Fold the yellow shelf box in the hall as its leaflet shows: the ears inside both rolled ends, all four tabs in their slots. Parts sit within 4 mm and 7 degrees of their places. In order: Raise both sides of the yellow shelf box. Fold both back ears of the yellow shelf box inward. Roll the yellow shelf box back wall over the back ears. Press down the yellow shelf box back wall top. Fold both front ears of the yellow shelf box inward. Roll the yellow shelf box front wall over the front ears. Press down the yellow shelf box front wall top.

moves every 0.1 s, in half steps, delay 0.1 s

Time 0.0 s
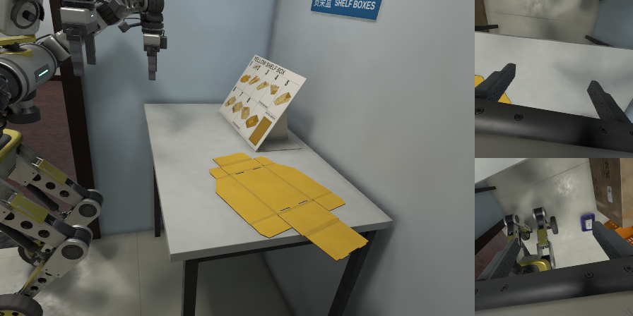C527 R414546436500600500519500402110e369514384 L435563509500600500481500598110e385521560

hold
R496500491503504501500
R487498475507512501500
R478498457513520500500
R470498444519524502500
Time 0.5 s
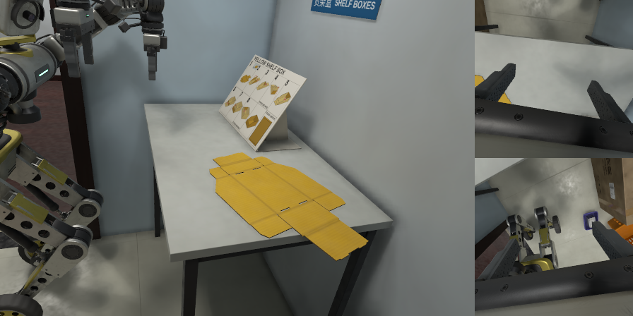C527 R412546432500600504514504401110e367516382 L435563509500600500481500598110e385521560

R466504437521528505500e457560445
R464512437521528505500e449560452
R464520442523526506500e454570454
R467530447524526508500e470590453
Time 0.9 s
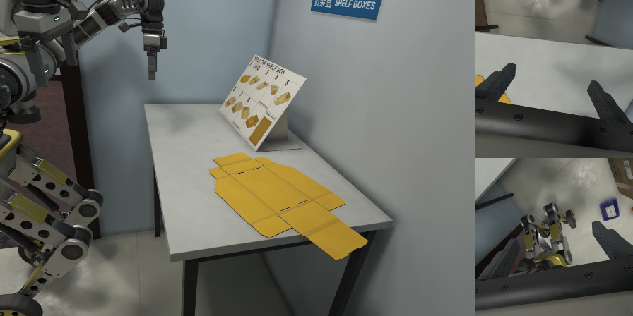C527 R405547419500598520493520402110e358529371 L435563509500600500481500598110e385521560

R477534458522522509500e495600460
R485534474517514507500e505582475
R491530482513510507500e496560484
R491530487512510505500e482538491
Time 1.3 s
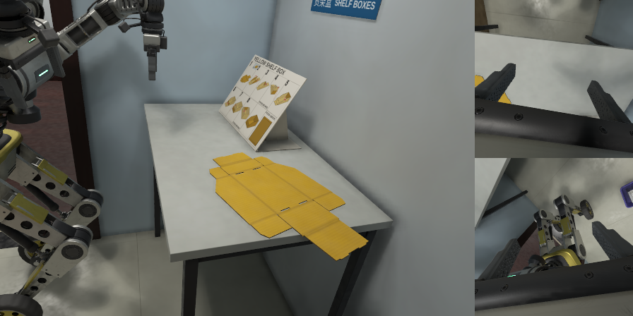C527 R400554411498594535479534408110e356548362 L435564509500600500481500598110e385521560

R499544494515512508500e454520494
R511564508521512512500e439500499
R526566534521510512500e473500500
R540550563515508508500
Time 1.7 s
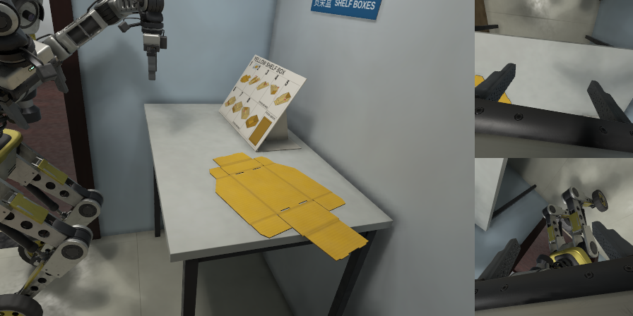C527 R402566413495587549468545417110e347553361 L435563509500600500481500598110e385521560

R545526580e589538498
R543502586500502500500
R539484586496504497500e664578532
R533472584491506496500e668556559 Le500496500
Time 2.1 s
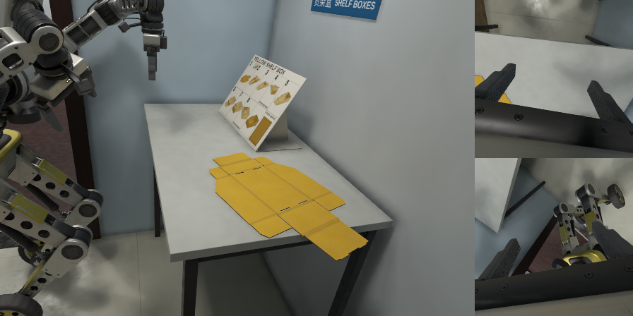C527 R411568431495586551465546418110e373566363 L435563509500600500481500598110e385521560

R532464582485508492500e649508573
R535460574476512492500e623466579 Le499500498
R537462555471514492500e587440571
R542470526469514496500e547428550
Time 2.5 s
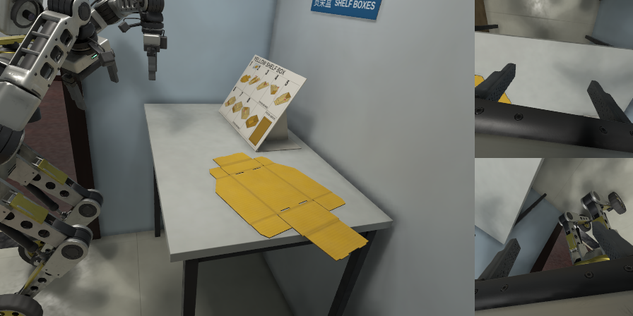C527 R419561446503593535461534415110e400561379 L435564509500600500481500598110e385520560

R544480512469512500500e517416534
R542490521470508506500e513412540
R536496540471504510500e521422555
R530506547477502507500e522440556
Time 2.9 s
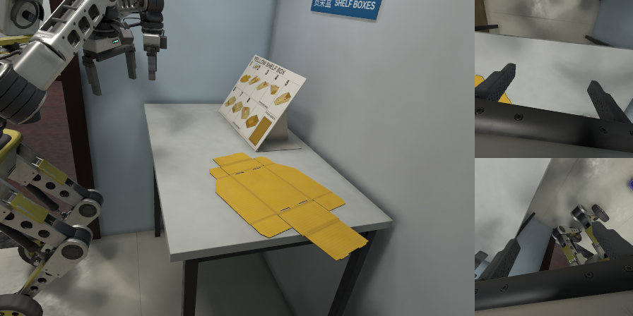C527 R427558450502599516455515412110e403548386 L435563509500600500481500598110e385521560

R522510538484502504500e514462542
R512506519e505482520
hold
R500502500
